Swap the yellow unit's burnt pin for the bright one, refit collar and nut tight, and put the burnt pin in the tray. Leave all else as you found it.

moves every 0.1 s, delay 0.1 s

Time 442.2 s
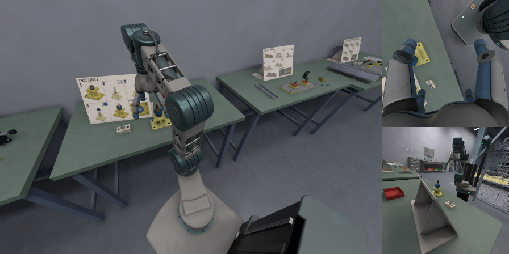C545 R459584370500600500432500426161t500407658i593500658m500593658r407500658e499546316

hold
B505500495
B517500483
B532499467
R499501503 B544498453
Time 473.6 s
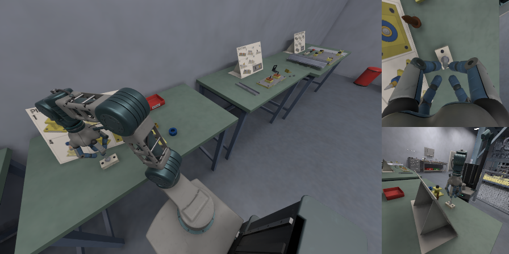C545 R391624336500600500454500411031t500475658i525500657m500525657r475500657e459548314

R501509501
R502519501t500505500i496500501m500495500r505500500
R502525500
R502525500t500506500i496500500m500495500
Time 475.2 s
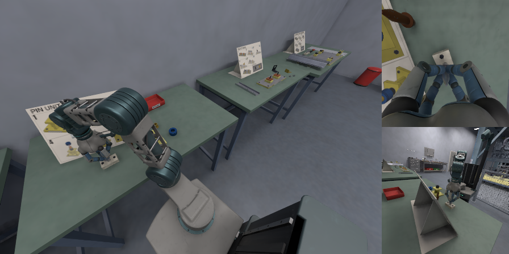C545 R392635337500600500454500411009t500487656i514500656m500515657r486500657e457548316

R512464507
R524468515
R536474522
R543478526
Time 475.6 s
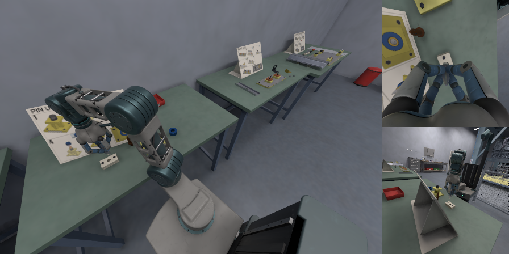C545 R399622341500600500454500411009t500487656i514500656m500515657r486500656e464547315

R544479526
R544479526
R544479526
R544480527
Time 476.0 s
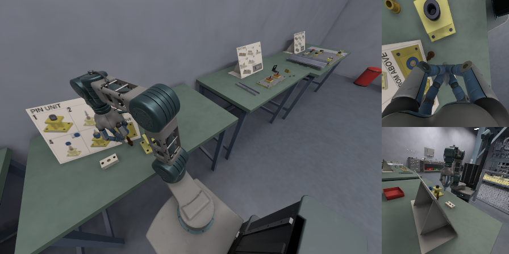C545 R417613352499600500454500411009t500487656i514500656m500515657r486500656e478545316

R544482527
R545488527
R544494525
R535502520
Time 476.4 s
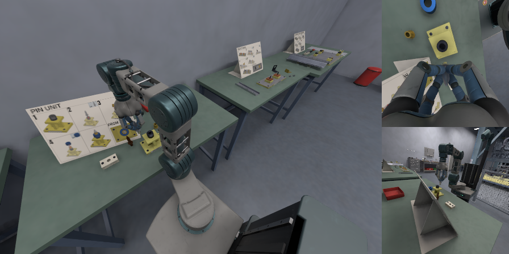C545 R436607363500600500454500411009t500487656i514500656m500515657r486500656e489546316

R523509514
R511516507
R503519502
R500519500
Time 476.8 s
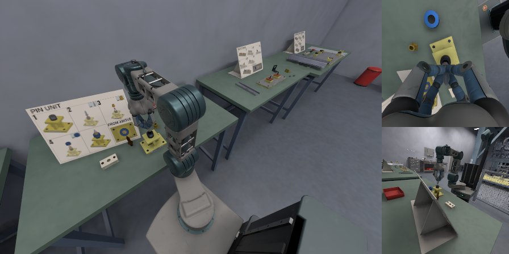C545 R444611368500600500454500411009t500487656i514500656m500515657r486500656e494546316

R499517500t500520488i469501479m500467477r531501478
R500515500t500507496i489500494m500488494r512500494
R501512500t500499500i501500500m500501500r499500500
R501507500t500497500i503500500m500503500r497500500
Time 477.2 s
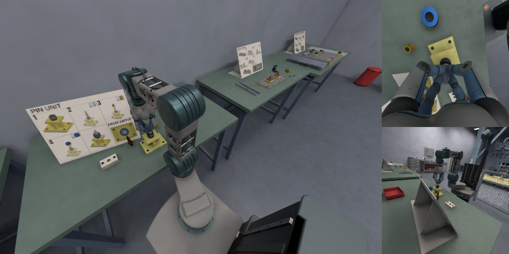C545 R444618368500600500454500411011t500486657i514500657m500516657r485500657e494546316

Rt500496500i505500500m500505500r495500500
Rt500490500i509500500m500509500r491500500
Rr491500500
Rm500504500r495500500
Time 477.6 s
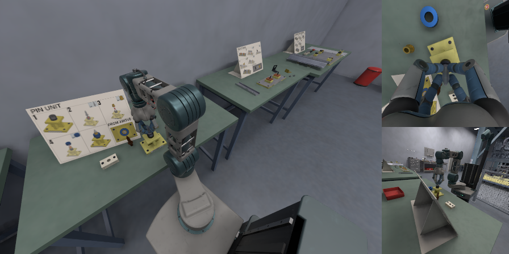C545 R444620368500600500454500411025t500479657i521500657m500523657r478500657e494546317

hold
R499495500t500496500i505500500m500504500r496500500
R499486500
R500475501
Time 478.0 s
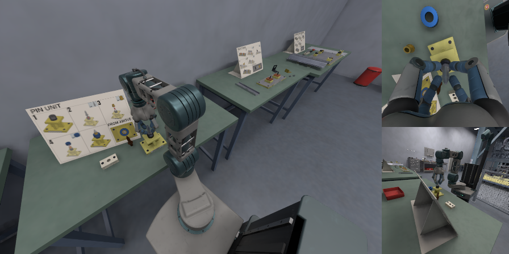C545 R444618368500600500454500411035t500473657i527500657m500527657r473500657e494546316

R500466502
R499467510
R498477522
R497493535
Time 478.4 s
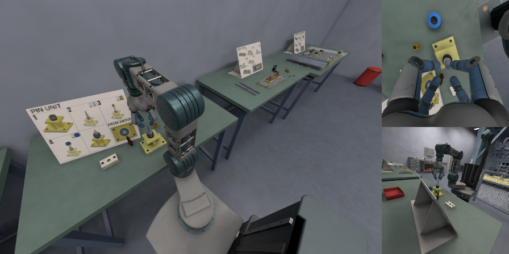C545 R444605371500600500454500411039t500472657i529500657m500529657r471500657e494546317

R497508544
R497523544
R497535538
R497542532
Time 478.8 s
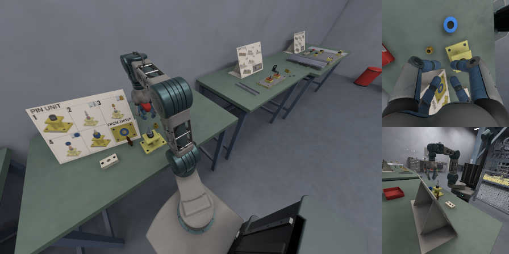C545 R442610387500600499454500411039t500472657i529500657m500529657r471500657e487546328

R497544530
R498543528
R498541527
R499535520
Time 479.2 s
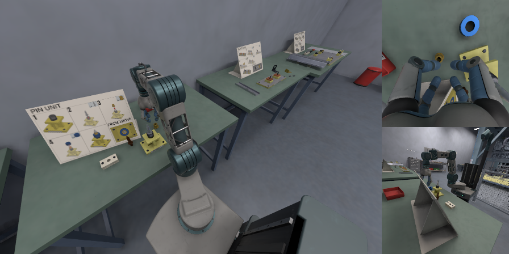C545 R441628399500600499454499411039t500472657i529500657m500529657r471500657e481549340

R499527511
R500517503
hold
hold
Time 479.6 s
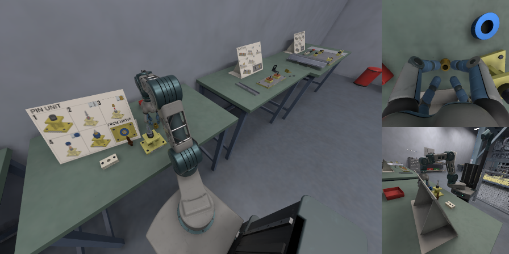C545 R441637403500600500454500411039t500472657i529500657m500529657r471500657e479552346

R500500500
hold
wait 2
R500507500
R500514500
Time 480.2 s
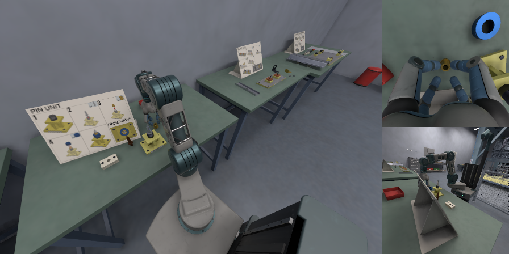C545 R441638403500600500454500411039t500472657i529500657m500529657r471500657e479552345

R500518499
R500517499t500505500i495500500m500494500r505500500
R500515499t500511500i489500500m500488500r511500500
R500511500i489500500m500488500r511500500
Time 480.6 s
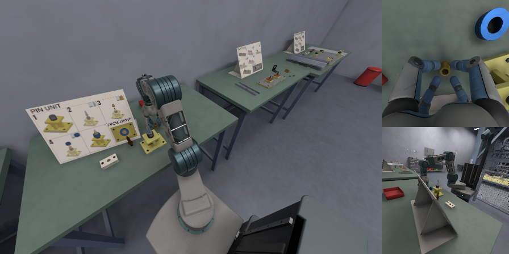C545 R441644403500600500454500411037t500472657i528500657m500528657r472500657e478553347

R501506500t500505500i495500500m500495499r505500500
Rt500505496i490500494m500488493r510500494
Rt500516490i474500483m500472482r526500483
Rt500525483i462500471m500460470r538500471
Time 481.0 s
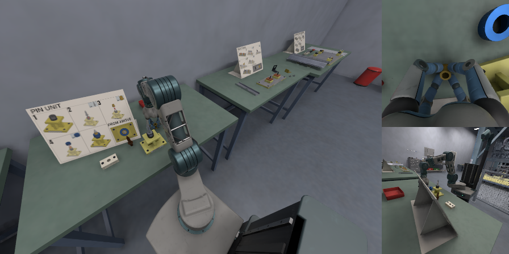C545 R441647403500600500454500411021t500480657i520500657m500521658r480500657e477553348

hold
R500493500i464500473
R500482500
R500469497
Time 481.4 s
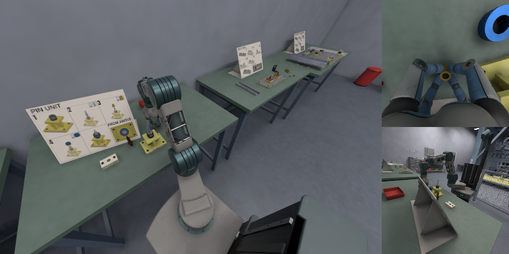C545 R441646403500600500454500411018t500482655i518500656m500519656r481500656e478553347

R500459492
R501452485
R502450478
R502449473
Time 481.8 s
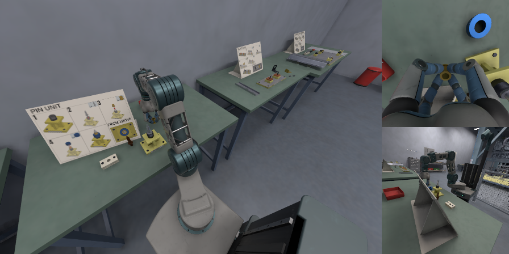C545 R441631400500600500454500411018t500482655i518500656m500519656r481500656e481550341

R502449471
R502451469
R502454466
R502465460
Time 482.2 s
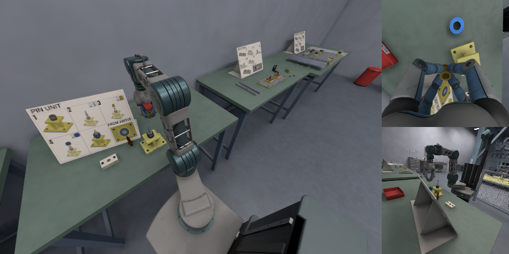C545 R442610389500600501454501411018t500482655i518500656m500519656r481500656e486546330

R503480454
R503498458
R502515471
R501525485e505501488
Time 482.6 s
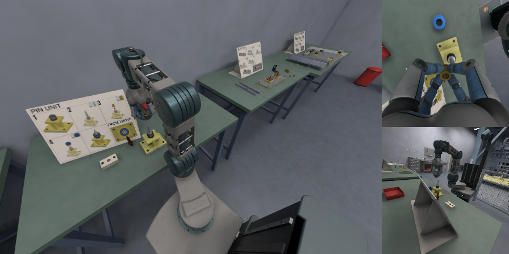C545 R444601372499600501454500411018t500482655i518500656m500519656r481500656e492545319

R500528494
R500527498
R501526500
R501524501t500512494i480500489m500478488r520500489
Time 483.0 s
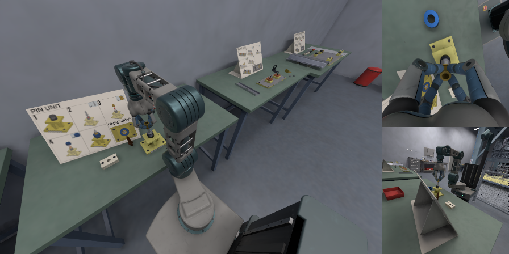C545 R444612368500600500454500411018t500482655i518500656m500519656r481500656e494546315

R500520500t500499500i501500500m500499500r500500501
R500514500t500498500i502500500m500502500r498500500
R500507500t500496500i504500500m500504500r496500500
Rt500494500i506500500m500507499r494500499
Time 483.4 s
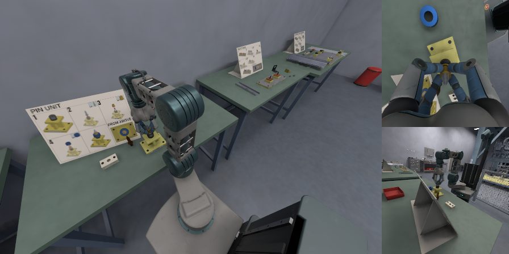C545 R444620368500600500454500411022t500479656i521500656m500521657r479500657e493546316

Rt500492501i507500501m500508500r493500500
Rt500495502m500506501r495500501
R500498500t500492502i509500501m500508501r491500501
R500490500t500486501i515500501m500514501r485500501
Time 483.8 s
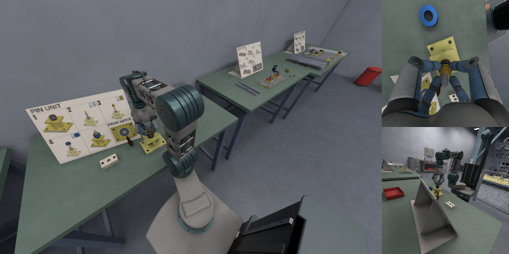C545 R444621368500600500454500411037t500472656i527500657m500528657r473500656e493546316

R500479500m500513500
R501468501
R503463502t500497500r496500500
R511470509
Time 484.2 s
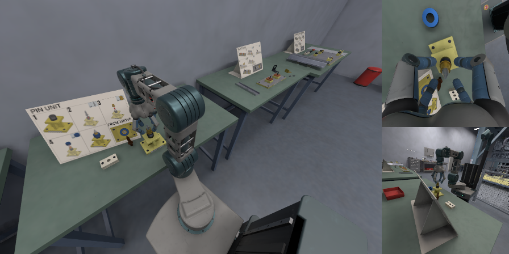C545 R444613368500600500454500411064t500459657i541500658m500541658r459500657e494546315

R521482516
R530498524
R535512528
R533527526
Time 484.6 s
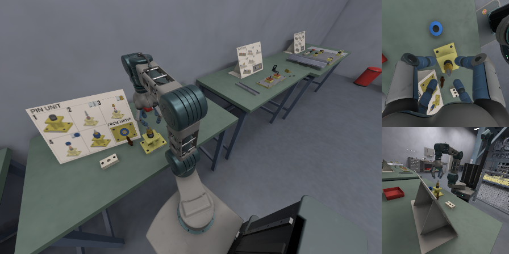C545 R452605374500600500454500411066t500458657i542500658m500542657r458500657e496546317

R527538521
R523544518
R522545517
R521543516
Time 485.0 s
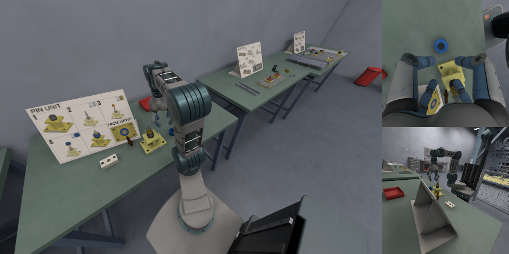C545 R464619383500600499454499411066t500458657i542500658m500542657r458500657e499545321

R519540514
R512532509
R505522504
R501511501
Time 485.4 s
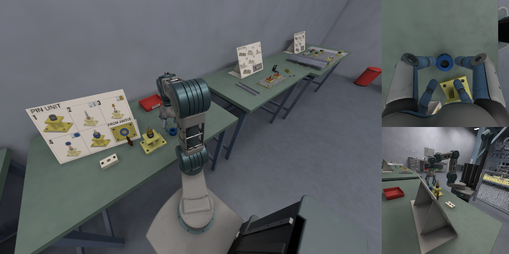C545 R471635389500600499454499411066t500458657i542500658m500542657r458500657e499546327

R500504500
hold
hold
R500507500
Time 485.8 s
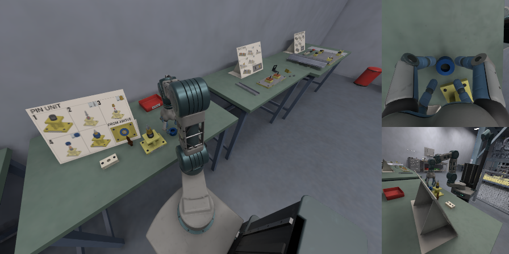C545 R472638389500600500454500411066t500458657i542500658m500542657r458500657e499546328

R500514500
R500518500
R499517499t500506500i493500500m500494500r506500500
R500515499t500512500i487500500m500488500r512500500
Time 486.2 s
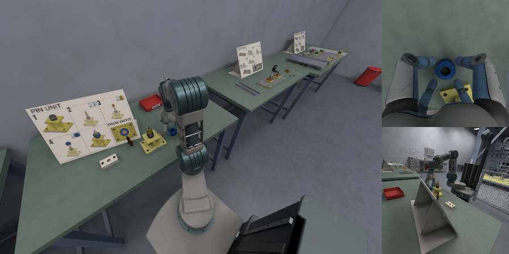C545 R472644389500600500454500411066t500458657i542500658m500542657r458500657e498546330

R500511499t500512500i487500500m500488500r512500500
R500506500t500507500i494500500m500489500r511500500
Rt500501500i498500499m500499500r501500500
Rt500512495i481500492m500483493r518500493
Rt500523489i465500481m500467482r533500482
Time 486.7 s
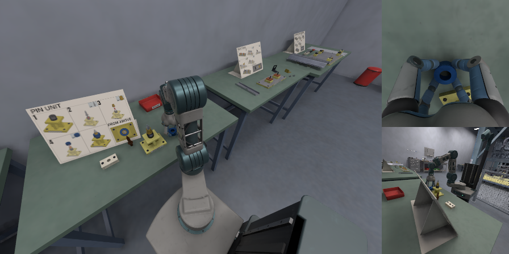C545 R471648389500600500454500411047t500467658i533500658m500533658r467500659e497546332

Rt500529484i457500473m500458474r542500474
R500495500t500529484i456500472m500457473r543500473
R500485500
R498472499
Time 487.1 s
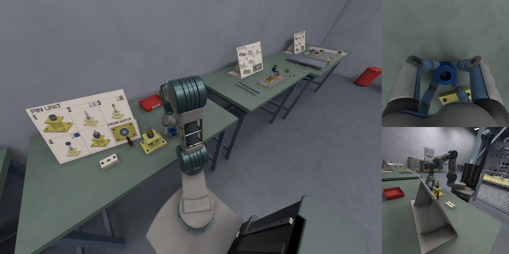C545 R471647389500600500454500411043t500469656i531500657m500532657r469500657e497546332

R495461497
R490455492
R485453488
R481452485
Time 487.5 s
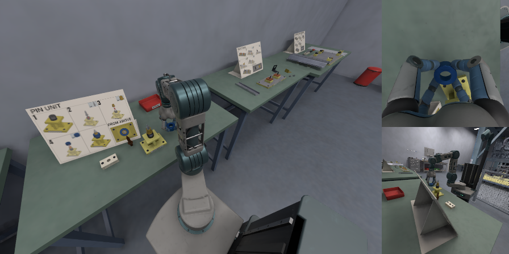C545 R469633388500600501454500411043t500469656i531500657m500532657r469500657e499546325

R480451484
R479452484
R478453483
R473461480
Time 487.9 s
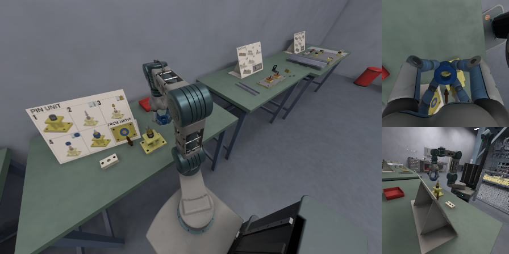C545 R461613381500600501454501411043t500470656i531500657m500532657r469500657e499546319

R467473474
R466490473
R471505477
R481521485502500501500
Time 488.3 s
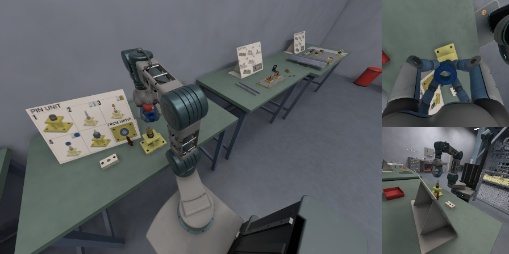C545 R449601371500600500454500411043t500470656i531500657m500532657r469500657e495546317

R492533491506500504500
R500535495508500506500
R502528497507500506500
R501519499505500504500
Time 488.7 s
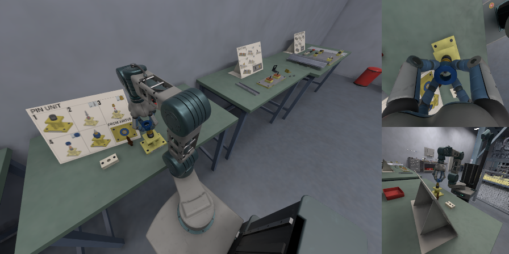C545 R444613367496600507454504411043t500470656i531500657m500532657r469500657e498546312

R501512500
R500507501
R499504502
R498502503
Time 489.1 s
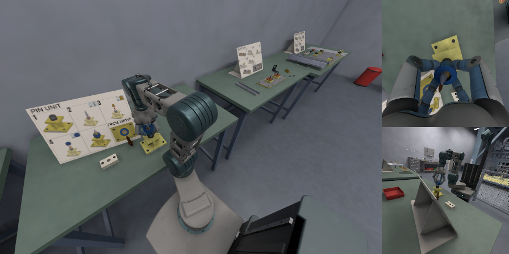C545 R444619367492599511454507412043t500470656i531500657m500532657r469500657e501547310

R498501503499500500500
R498500503496500498500
R498501504492500495500
R498502502492500494500t500528486m500457472r543500472
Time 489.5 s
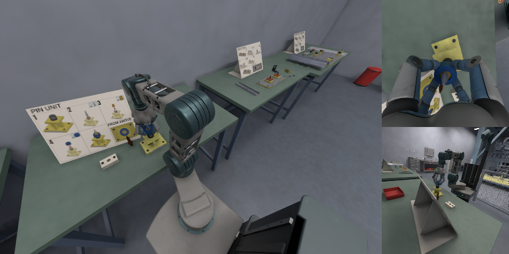C545 R444620368494599509454505411043t500470656i531500657m500532657r469500657e499547312

R500503500495500496500
R500503499497500498500
R501502499
hold
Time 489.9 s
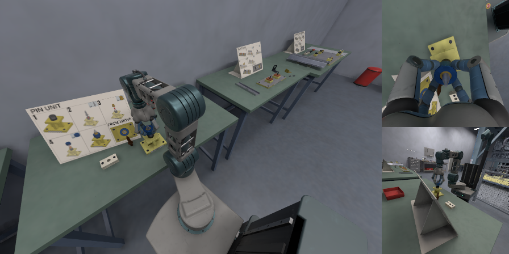C545 R444621368500600500454500411043t500470656i531500657m500532657r469500657e494546317

hold
hold
R500504500
R500508499
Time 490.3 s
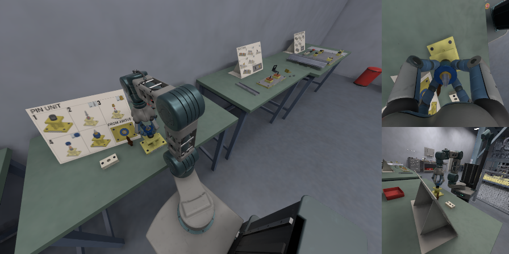C545 R444621368500600500454500411043t500470656i531500657m500532657r469500657e494546317

R500508499
R500506500500503500500
R500503500500523500500
R500502500500544500500
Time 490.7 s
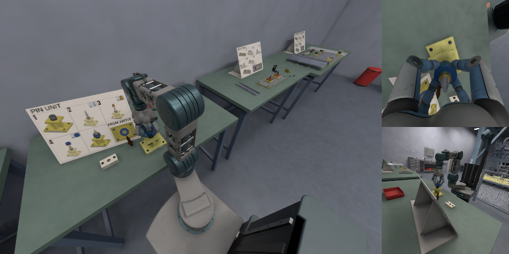C545 R444624368500600500453500412043t500469656i531500657m500531657r469500657e494546317

R500502500500555500500
R500502500500558500500
R500502500500559499500
R500502500500559499500t500521491i466500482m501466481r534500481e485501489
